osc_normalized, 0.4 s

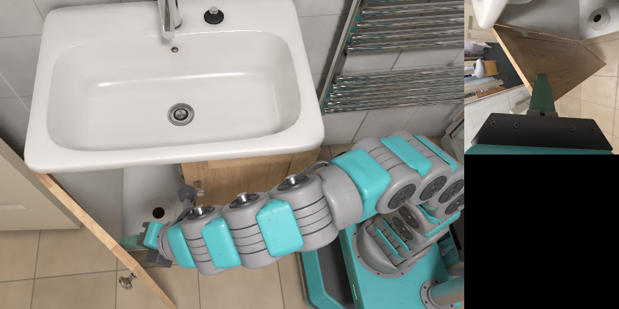R 684 34 670, 68 -24 -69, -66 20 -72, 0. Camera 517 259 1420, -5 -46 -89, -99 10 1

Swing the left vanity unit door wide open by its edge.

[0.510, 0.292, -0.004, -0.102, -0.047, 0.200, 0.99]
